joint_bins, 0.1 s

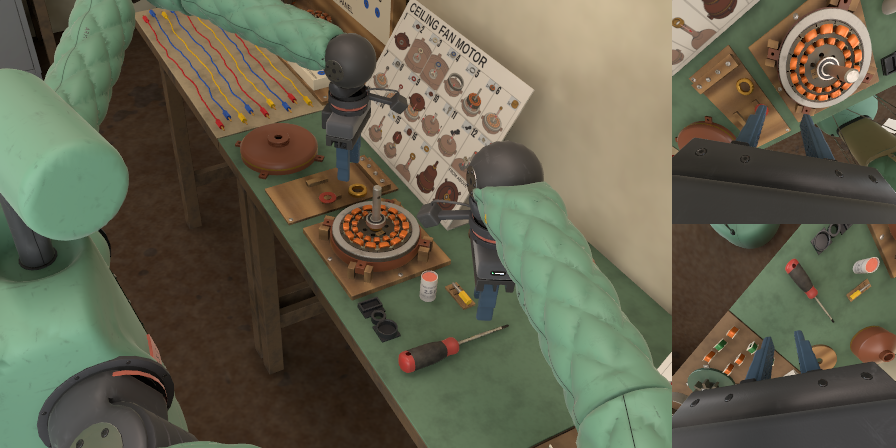R joints 120 54 -100 127 -67 91 -77, 574 -195 199, 0 0 -100, 52 86 0, 30. L joints 124 57 -113 126 108 -84 18, 603 242 136, 0 0 -100, -72 -69 0, 48. Torso joints 444. Camera 59 -757 963, 35 68 -65, 89 -46 -1

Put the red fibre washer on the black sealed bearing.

128 128 128 128 128 128 128 69 126 134 124 129 122 130 135 112 128
